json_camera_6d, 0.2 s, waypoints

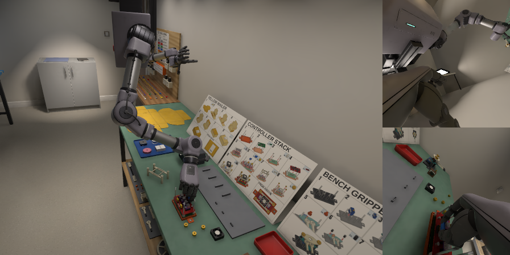R -10 292 931, -23 94 25, 16 29 -94, 5, tips 15 32 124, 21 59 125, 5 45 63, -12 43 55, -28 41 51. L 4 -436 1407, 88 9 -46, 46 4 89, 96, tips 15 12 123, 26 -105 124, 5 -106 125, -16 -106 122, -40 -102 103. Base. Camera 727, 7 -89 -44
{"right": {"position": [-0.010, 0.292, 0.931], "rotation": [0.960, 0.178, 0.217, 0.158, 0.294, -0.943], "gripper": 0.005, "thumb": [0.015, 0.032, 0.124], "index": [0.021, 0.059, 0.125], "middle": [0.005, 0.045, 0.063], "ring": [-0.012, 0.043, 0.055], "little": [-0.028, 0.041, 0.051]}, "left": {"position": [0.004, -0.436, 1.407], "rotation": [-0.101, 0.995, 0.012, 0.461, 0.036, 0.887], "gripper": 0.096, "thumb": [0.015, 0.012, 0.123], "index": [0.026, -0.105, 0.124], "middle": [0.005, -0.106, 0.125], "ring": [-0.016, -0.106, 0.122], "little": [-0.040, -0.102, 0.103]}, "base": [0.000, 0.000, 0.000]}

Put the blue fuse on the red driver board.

{"right": {"position": [-0.010, 0.294, 0.930], "rotation": [0.951, 0.194, 0.241, 0.157, 0.369, -0.916], "gripper": 0.000, "thumb": [0.021, 0.057, 0.115], "index": [0.020, 0.035, 0.115], "middle": [0.005, 0.045, 0.063], "ring": [-0.012, 0.044, 0.055], "little": [-0.028, 0.041, 0.051]}, "left": {"position": [0.004, -0.437, 1.408], "rotation": [-0.101, 0.995, 0.012, 0.461, 0.036, 0.887], "gripper": 0.096, "thumb": [0.015, 0.012, 0.123], "index": [0.026, -0.105, 0.124], "middle": [0.005, -0.106, 0.125], "ring": [-0.016, -0.106, 0.122], "little": [-0.040, -0.102, 0.103]}, "base": [0.000, 0.000, 0.000]}
